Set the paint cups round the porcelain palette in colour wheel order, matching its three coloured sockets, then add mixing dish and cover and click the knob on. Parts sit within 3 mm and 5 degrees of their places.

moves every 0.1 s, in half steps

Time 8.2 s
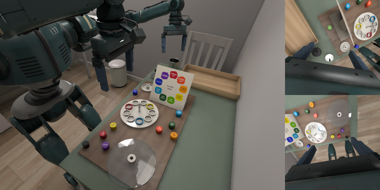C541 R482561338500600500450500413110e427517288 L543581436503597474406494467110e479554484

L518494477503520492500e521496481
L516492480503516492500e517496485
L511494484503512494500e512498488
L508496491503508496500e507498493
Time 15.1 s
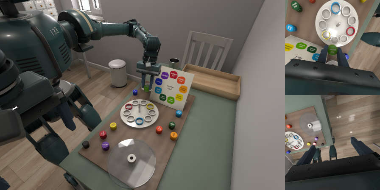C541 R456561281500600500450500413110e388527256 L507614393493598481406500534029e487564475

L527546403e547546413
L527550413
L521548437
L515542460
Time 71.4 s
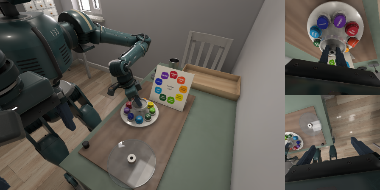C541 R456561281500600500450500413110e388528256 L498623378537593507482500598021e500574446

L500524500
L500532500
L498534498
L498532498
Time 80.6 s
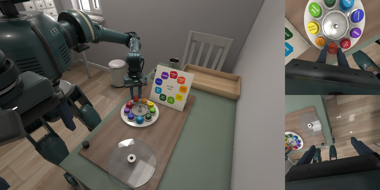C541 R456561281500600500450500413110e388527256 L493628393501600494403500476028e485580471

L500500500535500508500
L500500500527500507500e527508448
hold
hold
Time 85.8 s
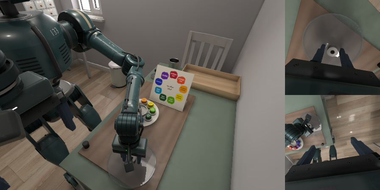C541 R456561281500600500450500413110e388527256 L491637314500600500401500516045e490578388

L500502500500500500481
hold
hold
hold
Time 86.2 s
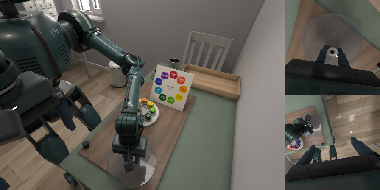C541 R456561281500600500450500413110e388527256 L491637313500600500401500516031e490578388

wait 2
L500500500500500500494
L500490500
L501476504
L503460521e521478522
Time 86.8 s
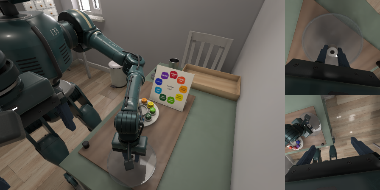C541 R456561281500600500450500413110e388527256 L491634314500600500401500517031e490577388

L505452543
L510448571
L511450589
L511452601
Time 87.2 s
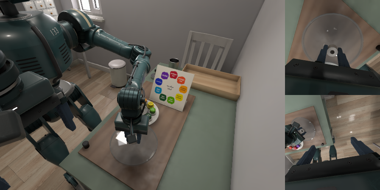C541 R456561281500600500450500413110e388527256 L493624330501600500401501517031e498573402

L512456606
L512462606
L512466608e517480604
L514472610
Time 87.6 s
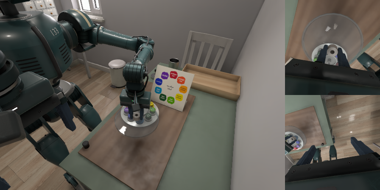C541 R456561281500600500450500413110e388527256 L495616352501600500401501517031e503570423

L514476610
L514486610
L511496601
L509514577
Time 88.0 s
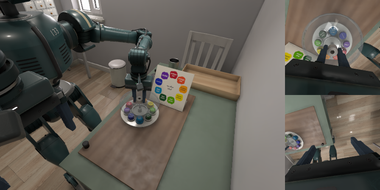C541 R456561281500600500450500413110e388528256 L498614374501600500401501517031e501567446

L506524548
L502520523
hold
hold
hold
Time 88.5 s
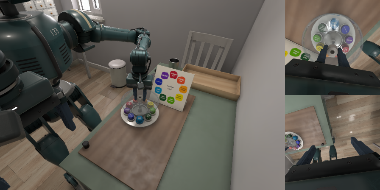C541 R456561281500600500450500413110e388528256 L498617378501600500401501517031e499568453

L500502498
L498508498
L498512498
L498512498
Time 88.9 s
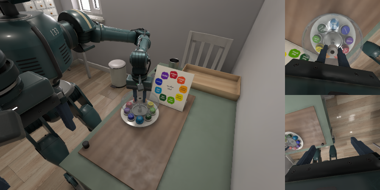C541 R456561281500600500450500413110e388528256 L498619378501600500401501517031e499569452

L498510500
L498510500
L500510500
L500510500
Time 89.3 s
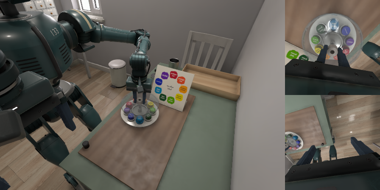C541 R456561281500600500450500413110e388528256 L498621378501600500401501517031e499570452

L500512500
L500512500
L500512500
L500510500
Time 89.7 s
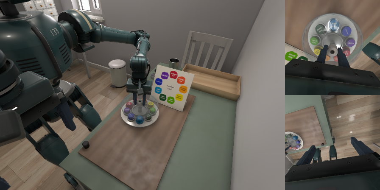C541 R456561281500600500450500413110e388528256 L498624378501600500401501517031e498571452

L500510500
L500508500
hold
hold
hold
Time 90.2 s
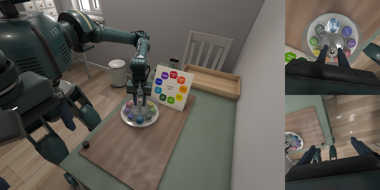C541 R456561281500600500450500413110e388528256 L498625378501600500401501517031e498571452

L500508500
L500518500
L500520500
L500514500
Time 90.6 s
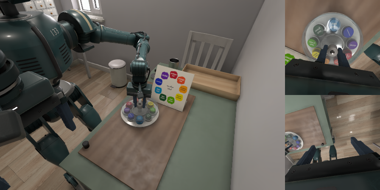C541 R456561281500600500450500413110e388528256 L498629378501600500401501517031e498572452

L500508500
L500504500500500502511
hold
L500496500500500500500
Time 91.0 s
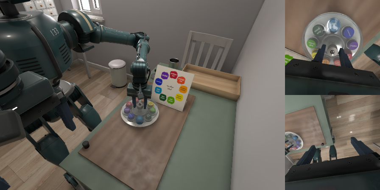C541 R456561281500600500450500413110e388528256 L498629378500600500401500517042e498573453

L500492500
L500484500
L500472500
L498462498500500500497
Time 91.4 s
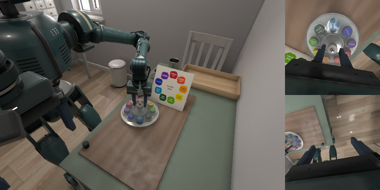C541 R456561281500600500450500413110e388528256 L498625378500600500401500517042e498572453

L484460487e510480488
L468464472
L447474452
L430486437
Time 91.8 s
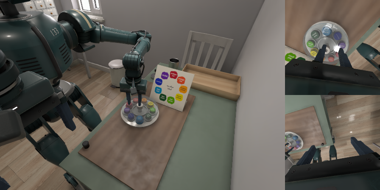C541 R456561281500600500450500413110e388528256 L489618370500600500401500517039e500569446

L420496432
L420502432
L422508432
L422512432
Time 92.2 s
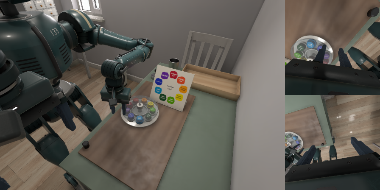C541 R456561281500600500450500413110e388528256 L473619356500600500401500517039e502574426

L422514432
L420516432
L422520434
L424522434
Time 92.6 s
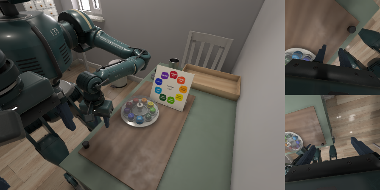C541 R456561281500600500450500413110e388528256 L456623341500600501401500517039e497578406

L428526435
L433530442
L449530457
L467528470e477510470
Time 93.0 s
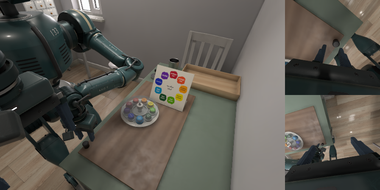C541 R456561281500600500450500413110e388528256 L444629330500600501401500517039e489582390

L484518485e490502486
L495506495
hold
hold
L498512502
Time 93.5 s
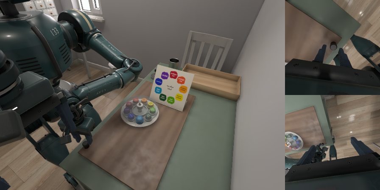C541 R456561281500600500450500413110e388527256 L443631329500600501401500517039e488583388

L495526503
L495536503
L498536502
L500526500
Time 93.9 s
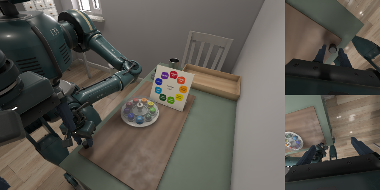C541 R456561281500600500450500413110e388527256 L442637330500600501401500517039e486586389

L500514500
hold
hold
L500500500498500500480
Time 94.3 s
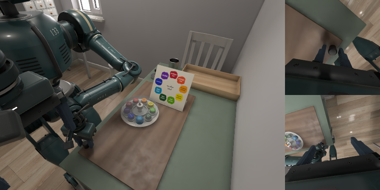C541 R456561281500600500450500413110e388527256 L442639330500600501401500517039e486586390

hold
L500500500500500500500
hold
hold
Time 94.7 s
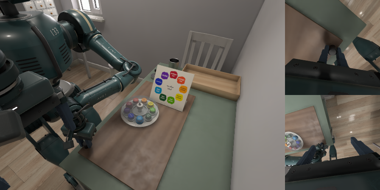C541 R456561281500600500450500413110e388527256 L442639330500600500401500517024e486586390

hold
L500498500500500500494
L500488500
L504476503
L518470515
